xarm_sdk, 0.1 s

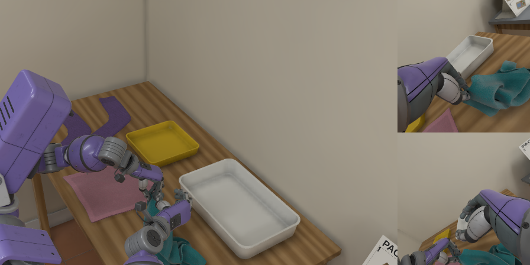R 503 -97 1129, 30 92 -26, 95 -31 0, 28, tips 15 26 124, 21 68 125, 4 68 125, -12 69 122. L 542 71 974, 5 -2 -100, -96 26 -6, 1, tips 15 -36 125, 20 -53 126, 2 -52 126, -12 -47 122. Base. Camera -17 -947 2022, 48 67 -57, 83 -55 5
right.set_servo_cartesian([502.6, -96.6, 1129.3, 179.9, -75.1, 72.2])
right.set_gripper_position(244)
right.move_thumb(15.1, 25.5, 124.0)
right.move_index(20.9, 67.8, 125.0)
right.move_middle(4.1, 68.3, 124.8)
right.move_ring(-12.4, 69.1, 121.7)
left.set_servo_cartesian([541.8, 71.1, 974.4, -176.7, -0.1, -105.2])
left.set_gripper_position(11)
left.move_thumb(14.7, -36.2, 124.7)
left.move_index(20.4, -52.5, 125.7)
left.move_middle(1.7, -52.4, 125.8)
left.move_ring(-12.4, -47.4, 122.0)
base.move(0.0, 0.0, 0.0)

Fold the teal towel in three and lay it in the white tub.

right.set_servo_cartesian([502.7, -96.6, 1129.8, 179.8, -75.1, 72.3])
right.set_gripper_position(249)
right.move_thumb(15.2, 25.2, 124.0)
right.move_index(20.9, 68.0, 125.1)
right.move_middle(4.1, 67.6, 124.9)
right.move_ring(-12.4, 69.4, 121.7)
left.set_servo_cartesian([548.8, 71.2, 1026.0, -171.1, 0.0, -105.2])
left.set_gripper_position(0)
left.move_thumb(20.5, -76.4, 103.3)
left.move_index(19.2, -29.2, 113.8)
left.move_middle(4.8, -40.0, 119.1)
left.move_ring(-12.4, -47.2, 121.9)
